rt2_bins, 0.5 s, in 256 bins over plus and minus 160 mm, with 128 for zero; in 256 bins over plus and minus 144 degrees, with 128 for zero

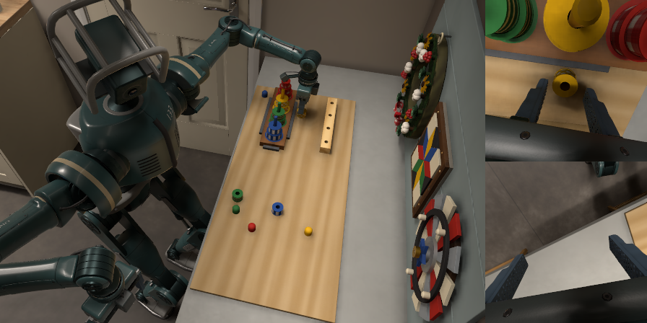R 291 -389 240, 0 0 -100, 0 100 0, 110. L 327 577 60, -1 0 -100, -17 98 0, 49. Base. Camera 660 -532 1121, -30 56 -78, 88 48 0

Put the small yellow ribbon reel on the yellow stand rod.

0 128 128 128 128 128 128 0 128 127 110 128 128 128 142 128 128 128
